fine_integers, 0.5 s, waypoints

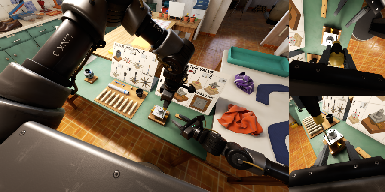R 449 -64 132, 55 72 -43, 79 -61 0, 46. L 467 16 230, -1 0 -100, -99 17 1, 33. Base. Camera 121 24 705, 58 20 -79, 32 -95 0
44861,-6444,13227,-20792,-10168,-13191,4643,46723,1642,23017,20188,-23993,-34,3264,0,0,0

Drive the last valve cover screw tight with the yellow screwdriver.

44884,-6460,13206,-20792,-10165,-13187,4643,46658,1790,22802,14600,-27784,20,22,-2,-1,-2
